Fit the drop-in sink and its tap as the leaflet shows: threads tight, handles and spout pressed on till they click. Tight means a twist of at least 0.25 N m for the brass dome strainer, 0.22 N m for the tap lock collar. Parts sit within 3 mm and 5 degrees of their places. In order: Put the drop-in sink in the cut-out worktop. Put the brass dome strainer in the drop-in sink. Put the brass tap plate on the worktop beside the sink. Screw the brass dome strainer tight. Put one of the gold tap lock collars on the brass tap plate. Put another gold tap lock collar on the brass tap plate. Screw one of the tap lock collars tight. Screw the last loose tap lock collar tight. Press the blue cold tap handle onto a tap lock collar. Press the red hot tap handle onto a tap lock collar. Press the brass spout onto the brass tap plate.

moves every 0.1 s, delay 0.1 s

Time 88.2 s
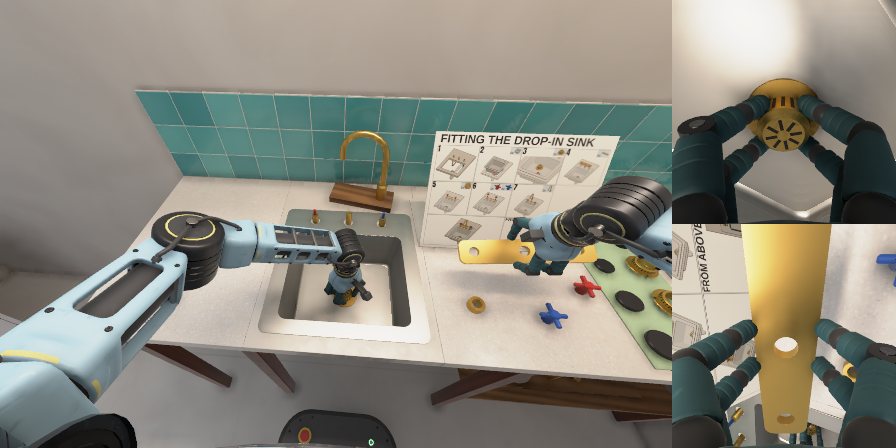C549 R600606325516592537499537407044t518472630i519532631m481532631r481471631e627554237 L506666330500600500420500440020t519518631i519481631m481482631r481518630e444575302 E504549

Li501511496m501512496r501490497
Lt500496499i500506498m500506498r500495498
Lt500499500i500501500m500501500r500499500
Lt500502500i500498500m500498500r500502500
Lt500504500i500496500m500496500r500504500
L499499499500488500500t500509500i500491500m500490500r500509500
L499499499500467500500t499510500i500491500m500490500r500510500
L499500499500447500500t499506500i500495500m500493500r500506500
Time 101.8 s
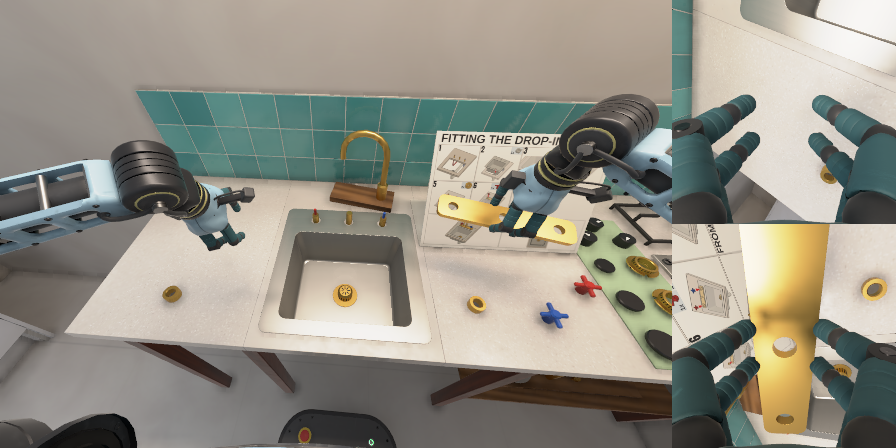C549 R586590335506596526471527408044t518471631i519531630m481531630r481470631e622555257 L445595334501589545524544413044t519530631i519470631m481470631r481530631e380547267 E504549

hold
B501503505
B504513518
B507526537
B509537552
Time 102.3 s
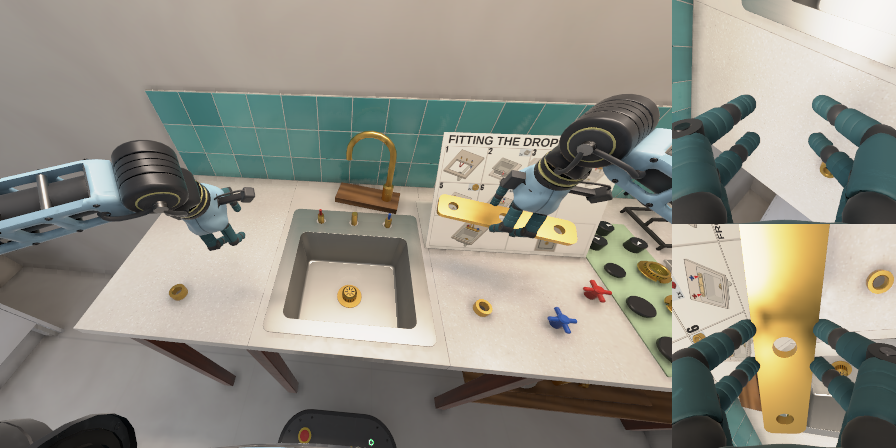C548 R585590335505596526470527408044t518471631i519531630m481531630r481470631e622555256 L444594334500589546524544414044t519530631i519470631m481470631r481530631e379547269 E504549

L491503501 B510543561
B510543560
B509537552
B507526536
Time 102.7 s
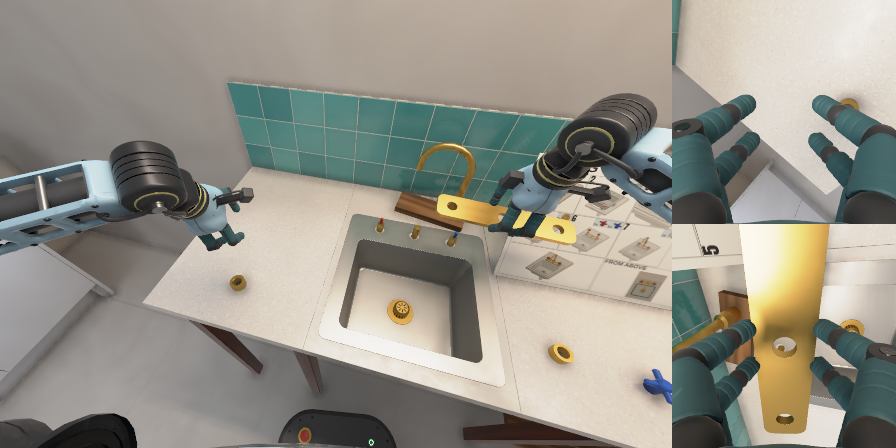C549 R586590334506596526471526408044t518471631i519531630m481531630r481470631e625555256 L446596333501589545524544413044t519530631i519470631m481470631r481530631e382547266 E504549

B503512517
hold
hold
hold
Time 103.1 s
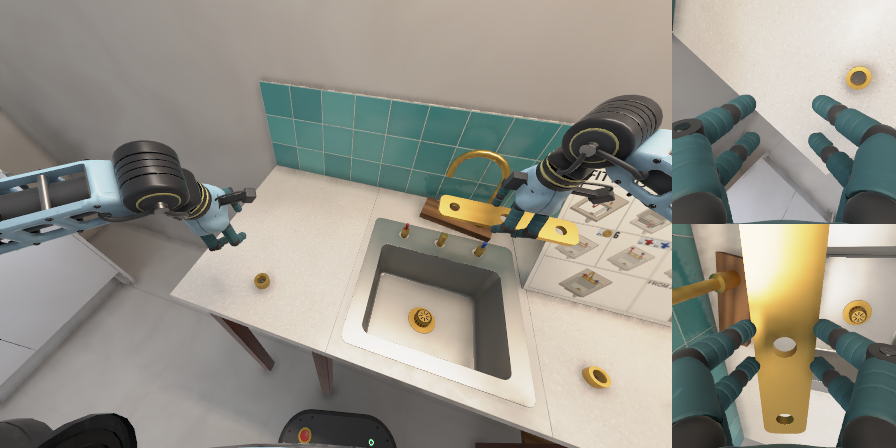C549 R587590334506596526470527408044t518471631i519531630m481531630r481470631e623555257 L446595333501589546524544414044t519530631i519470631m481470631r481530631e381547267 E504549

hold
L495501500
hold
hold
